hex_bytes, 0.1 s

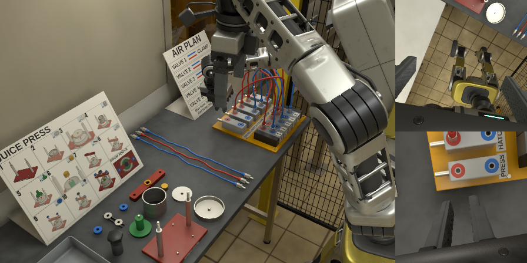R 89 823 1245, 21 95 23, 86 -7 -51, 22. L 64 389 667, 0 100 0, 36 0 93, 110. Base. Camera 952, 0 60 80, 100 0 0

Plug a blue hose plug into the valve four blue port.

73E86080F79A6E8682CDF800800800800800800000800800800
